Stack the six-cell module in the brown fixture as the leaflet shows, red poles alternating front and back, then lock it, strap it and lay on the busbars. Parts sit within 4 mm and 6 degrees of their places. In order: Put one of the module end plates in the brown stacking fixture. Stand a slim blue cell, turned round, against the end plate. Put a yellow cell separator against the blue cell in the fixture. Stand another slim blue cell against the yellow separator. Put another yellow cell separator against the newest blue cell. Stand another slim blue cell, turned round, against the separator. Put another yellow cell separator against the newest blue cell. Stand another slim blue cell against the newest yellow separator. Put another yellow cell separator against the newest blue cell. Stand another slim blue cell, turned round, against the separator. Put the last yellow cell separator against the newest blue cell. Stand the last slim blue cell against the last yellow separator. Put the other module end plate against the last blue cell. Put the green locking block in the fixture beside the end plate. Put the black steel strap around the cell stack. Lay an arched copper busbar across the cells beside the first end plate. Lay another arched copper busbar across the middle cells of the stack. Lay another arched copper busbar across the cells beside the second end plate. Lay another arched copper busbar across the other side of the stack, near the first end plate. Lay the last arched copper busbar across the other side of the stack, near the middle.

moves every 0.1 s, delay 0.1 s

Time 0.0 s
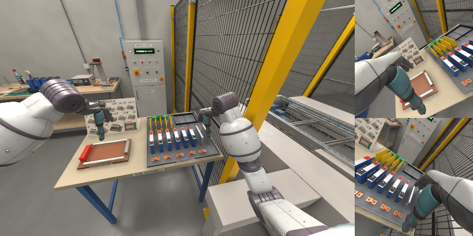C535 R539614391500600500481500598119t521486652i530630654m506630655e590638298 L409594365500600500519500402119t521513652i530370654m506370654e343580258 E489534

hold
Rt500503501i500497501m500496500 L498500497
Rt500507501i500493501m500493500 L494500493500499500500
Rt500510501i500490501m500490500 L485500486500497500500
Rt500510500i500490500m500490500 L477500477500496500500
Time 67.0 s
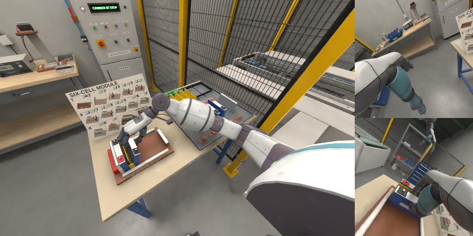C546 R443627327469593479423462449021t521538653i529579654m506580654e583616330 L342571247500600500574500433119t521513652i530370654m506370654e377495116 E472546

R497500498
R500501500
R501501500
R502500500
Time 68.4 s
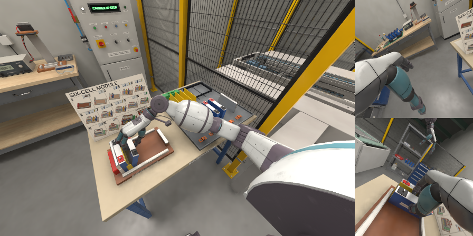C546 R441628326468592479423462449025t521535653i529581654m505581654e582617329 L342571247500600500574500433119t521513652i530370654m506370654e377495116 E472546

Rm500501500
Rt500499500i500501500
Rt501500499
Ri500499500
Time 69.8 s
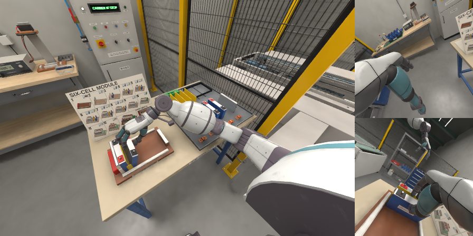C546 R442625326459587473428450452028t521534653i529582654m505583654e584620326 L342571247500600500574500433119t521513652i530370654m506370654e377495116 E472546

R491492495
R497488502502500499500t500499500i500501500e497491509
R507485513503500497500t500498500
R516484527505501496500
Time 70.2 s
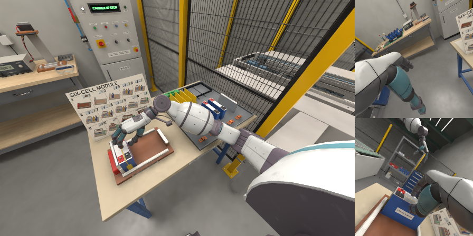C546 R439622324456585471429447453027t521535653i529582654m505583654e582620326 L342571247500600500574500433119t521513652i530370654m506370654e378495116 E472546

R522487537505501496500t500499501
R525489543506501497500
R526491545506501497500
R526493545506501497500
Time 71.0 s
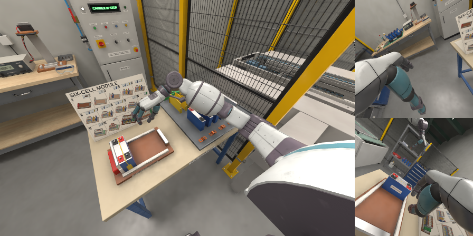C546 R457614357464592486424462447029t521533654i529583654m505583654e590605335 L342571247500600500574500433119t521513652i530370654m506370654e377495116 E472546

R526500546506501496500e506485508
R526501546507501496500e505485507
R526503546507502496500e504486506
R526504546506502496500e503486506
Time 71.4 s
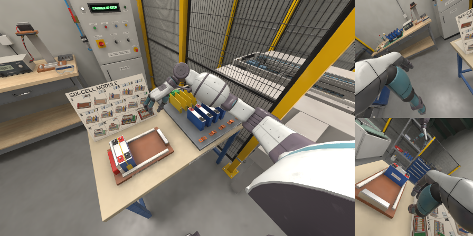C546 R468614376468595495421471446029t521533654i529583654m505583654e594599338 L342571247500600500574500433119t521513652i530370654m506370654e377495116 E472546

R527505547507501496500e502487507
R527506548507501496500e500487508
R527507549507502496500
R527506549507502496500
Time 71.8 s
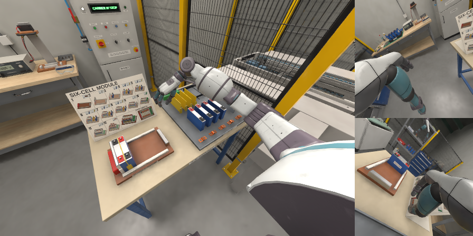C546 R479616395473596504419479445029t521533654i529583654m505583654e594594341 L342571247500600500574500433119t521513652i530370654m506370654e377495116 E472546

R528508549507502496500
R526510545507501496500
R522512540506501496500
R516513530505501497500
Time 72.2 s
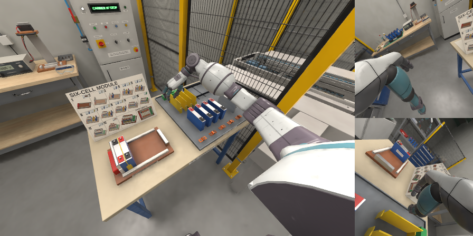C546 R491619415477597512417488445029t521533654i529583654m505583654e592590343 L342571247500600500574500433119t521513652i530370654m506370654e377495116 E472546

R510511519504501498500
R505508509
hold
hold
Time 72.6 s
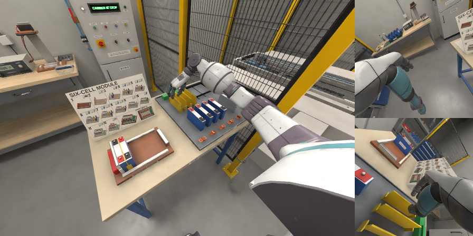C546 R496624424480596517417492445029t521533654i529583654m505583654e590589345 L342571247500600500574500433119t521513652i530370654m506370654e377495116 E472546

hold
hold
hold
Rt500505500i501497500m500497500
Rt500506500i501495500m500495500
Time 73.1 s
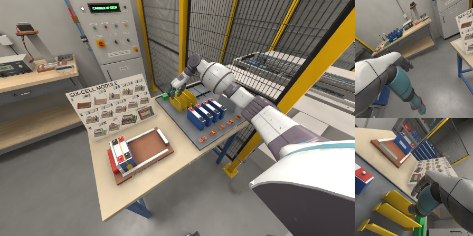C546 R496624424480596518416493446029t521533654i529583654m505583654e591589345 L342571247500600500574500433119t521513652i530370654m506370654e377495116 E472546

Ri500495500
Rt501506498i500497499m500498499
Rt500501500i500499500m500499500
hold
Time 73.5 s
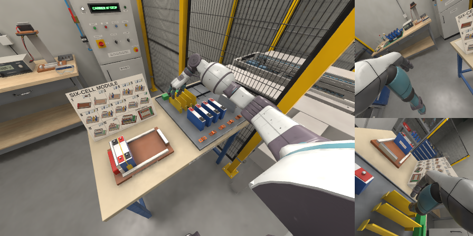C546 R496624424480596518416493446018t521540653i530577654m505578654e591589345 L342571247500600500574500433119t521513652i530370654m506370654e377495116 E472546

R500502501
R500505501t500499500
R500511500
R500516500
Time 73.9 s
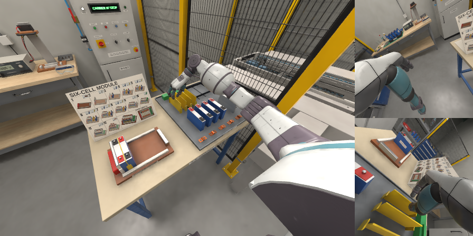C546 R496625424480596518416493446018t521539653i530577655m505578654e590589345 L342571247500600500574500433119t521513652i530370654m506370654e377495116 E472546

R500516500e500503499
R499512500
R500507500
R500504500
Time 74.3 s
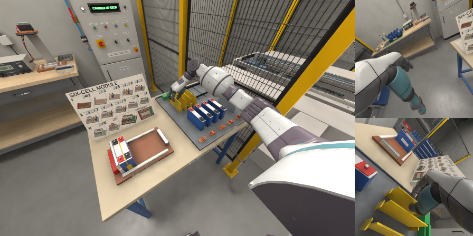C546 R495631424480596518416493446018t521539653i530577655m505578654e590591344 L342571247500600500574500433119t521513652i530370654m506370654e377495116 E472546

R500501500
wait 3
Rt500504500i500497500m500497500
Rt500505500i500495500m500495500
Rt500505500i500495500m500495500
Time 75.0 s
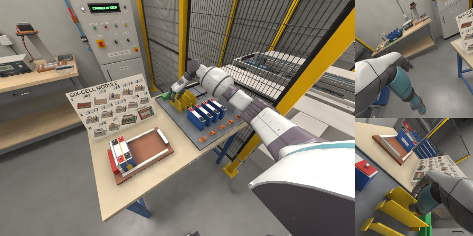C546 R496631424480596518416493446017t521539653i530577655m505577654e590591344 L342571247500600500574500433119t521513652i530370654m506370654e377495116 E472546

Rt500505500i500495500m500495500
Rt500504500i500495500m500495500
Rt500505500i500495500m500495500
Rt500505500i500494500m500495500
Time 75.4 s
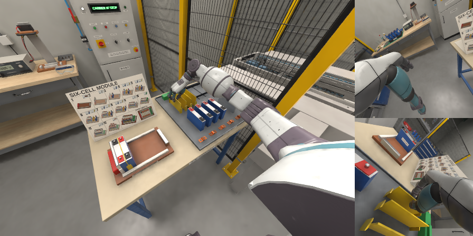C546 R496631424480596518416493446004t522546653i530570655m505570655e590591344 L342571247500600500574500433119t521513652i530370654m506370654e377495116 E472546

Rt500501500i500499500m500499500
Rt500505498i500497498m501499499
Rt501510496i499495497m501498498
Rt501512496i499493497m500496498
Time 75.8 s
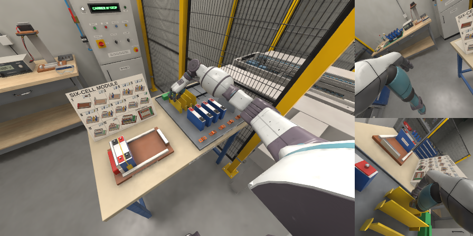C546 R496631424480596518416493446000t521547654i530567655m506568655e590591344 L342571247500600500574500433119t521513652i530370654m506370654e377495116 E472546

hold
R500498499
R499494498
R496488491499500500500
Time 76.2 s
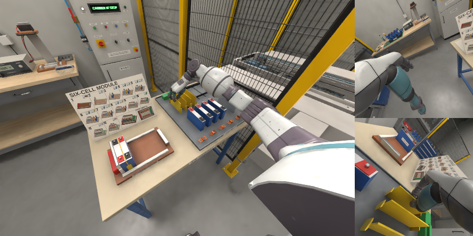C546 R496631424480596518416493446000t521549653i529567654m505568654e590591344 L342571247500600500574500433119t521513652i530370654m506370654e377495116 E472546

R490483480
R485482468499500501500
R481483459499500501500
R479485456498500502500
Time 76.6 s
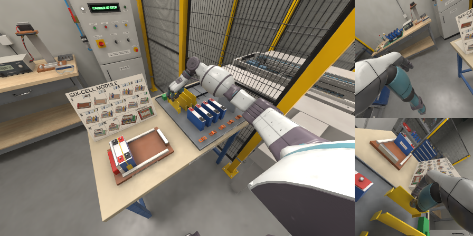C546 R492626417480597517416492446000t521549653i529567654m505568654e593591342 L342571247500600500574500433119t521513652i530370654m506370654e377495116 E472546

R478487455e512503493
R479489457498500502500e510503494
R479490457498500502500e508504494
R478492456498499502500e505506494
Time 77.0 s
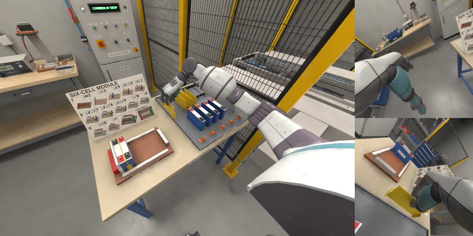C546 R484620399479596516416490446000t521549653i529567654m505568654e598593340 L342571247500600500574500433119t521513652i530370654m506370654e377495116 E472546

R478492455498499502500
R477493453497500502500
R476495451497500502500
R475495451498499503500
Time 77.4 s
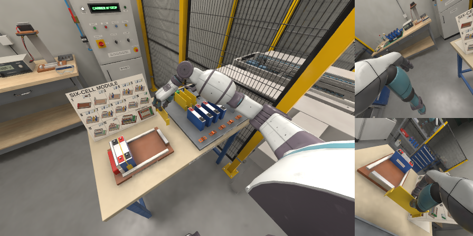C546 R475617381477596513416487447000t521549653i529567654m505568654e600595337 L342571247500600500574500433119t521513652i530370654m506370654e377495116 E472546

R476497451498499502500
R476499451498500502500
R476502450498500502500
R476505450498500502500
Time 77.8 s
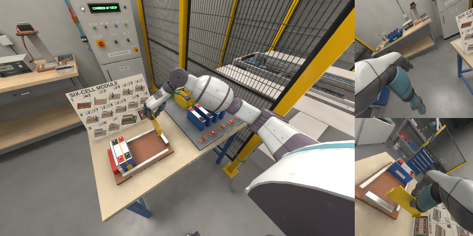C546 R465615361475596511417484447000t521549653i529567654m505568654e598599336 L342571247500600500574500433119t521513652i530370654m506370654e377495116 E472546

R476507450498499502500e491513496
R477507454498500503500
R480508459498500502500
R485507469
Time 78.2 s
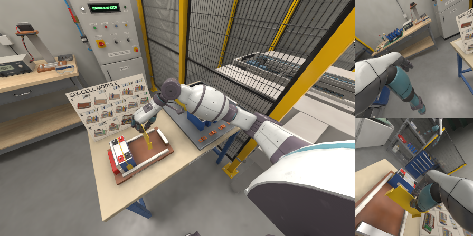C546 R455618341472596509417481447000t521549653i529567654m505568654e594604334 L342571247500600500574500433119t521513652i530370654m506370654e377495116 E472546

R490506479499499501500
R495504490
hold
hold
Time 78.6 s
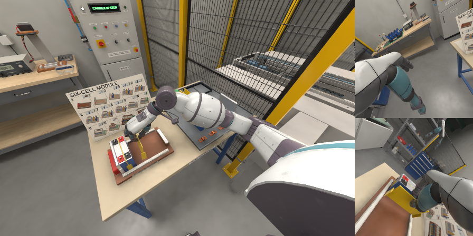C546 R450620332471595508418479447000t521549653i529567654m505568654e591608333 L342571247500600500574500433119t521513652i530370654m506370654e377495116 E472546

R500500500
hold
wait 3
R500503501499499500500
R499507502498498500500
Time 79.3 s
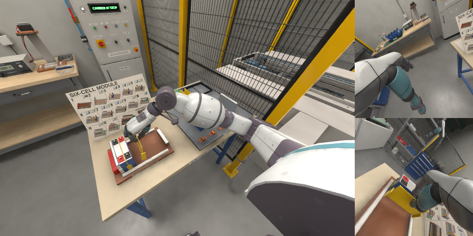C546 R450620331471595508418479447000t521549653i529567654m505568654e591608332 L342571247500600500574500433119t521513652i530370654m506370654e377495116 E472546

R499510502498498499500
R499511501
R499509501500499500500
R499508501501499501500
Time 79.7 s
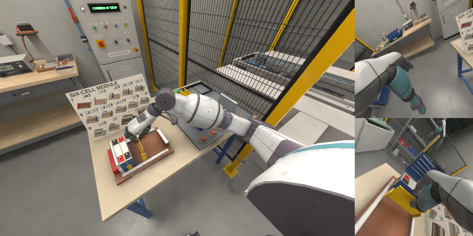C546 R450624332471596505419479446000t521549653i529567654m505568654e591609332 L342571247500600500574500433119t521513652i530370654m506370654e377495116 E472546

R500507500503500502500
R502508497504500502500
R503507497504500502500
R502504498
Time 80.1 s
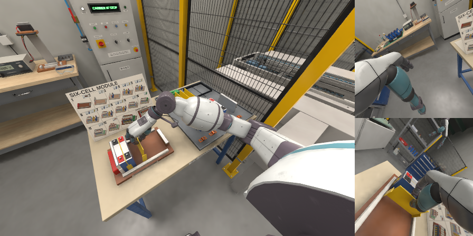C546 R450627332469595508420479444000t521549653i529567654m505568654e592611330 L342571247500600500574500433119t521513652i530370654m506370654e377495116 E472546

R501503499
hold
hold
hold
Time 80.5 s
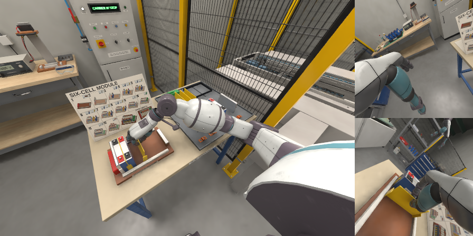C546 R450628331468594510420479444000t521549653i529567654m505568654e593611329 L342571247500600500574500433119t521513652i530370654m506370654e377495116 E472546

Rt500505498i500496499m500498499
R500500500t500501500i500499500m500499500
Rt500499500i500501500m500501500
hold
Rt500499500i500501500m500502500
Ri500501500
Rt500495500i500505500m500505500
Rt500492500i500509500m500508500
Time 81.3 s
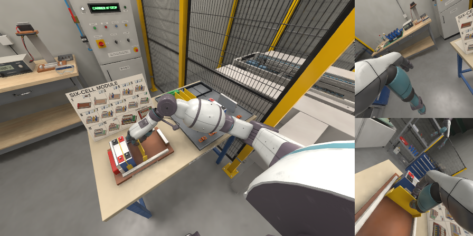C546 R450628331468594509420479444003t521546653i529570655m505570655e593611329 L342571247500600500574500433119t521513652i530370654m506370654e377495116 E472546

Rt500489500i500511500m500511500
Rt500489500i500511500m500511500
Rt500490500i500509500m501509500
hold
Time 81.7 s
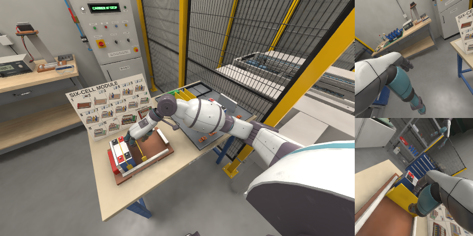C546 R450628331468594509420479444029t521534653i530583655m505583654e593611329 L342571247500600500574500433119t521513652i530370654m506370654e377495116 E472546

hold
Rm500501500
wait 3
R500499500
hold
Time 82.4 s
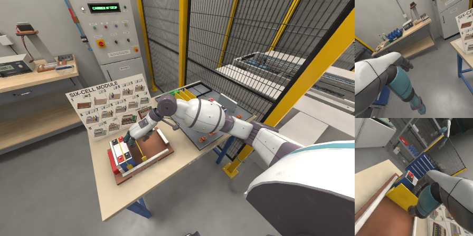C546 R450628331468594509420479444037t521529653i530586655m506587655e593611329 L342571247500600500574500433119t521513652i530370654m506370654e377495116 E472546

hold
R500497500
R500491500
R501484501500502500500
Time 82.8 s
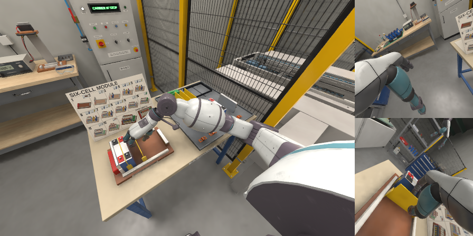C546 R450627331468594509420479444037t521529653i530586655m506587655e593611330 L342571247500600500574500433119t521513652i530370654m506370654e377495116 E472546

R504478503500504500500
R510477506500507500500
R516481509499512499500
R521489513499516499500
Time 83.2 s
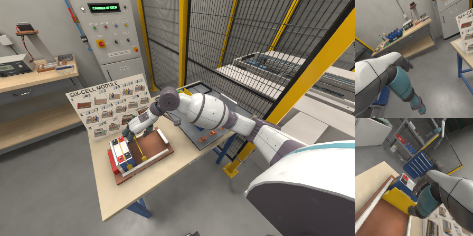C546 R453619333469594512416479450037t521529653i530586655m506587655e595608331 L342571247500600500574500433119t521513652i530370654m506370654e378495116 E472546

R523493515499518498500
R525496516499519498500
R525497516499520498500
R525497517499521499500
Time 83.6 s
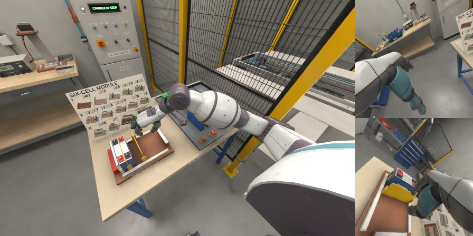C546 R462616339476596517406481473037t521529653i530586655m506587655e604604329 L342571247500600501574500433119t521513652i530370654m506370654e377495116 E472546

R525497517499520499500
R525497517499520499500
R524497515499519498500
R524497516499519498500
